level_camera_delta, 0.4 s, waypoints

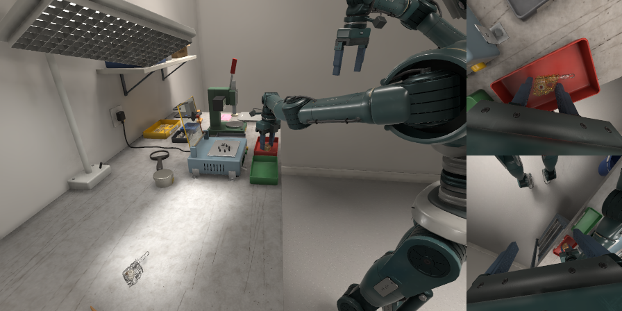R 373 111 839, 0 100 0, -81 0 -58, 110. L 140 451 1007, -4 100 4, 77 1 64, 45. Camera 476, -1 44 90, 100 3 0

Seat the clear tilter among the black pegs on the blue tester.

L500493500
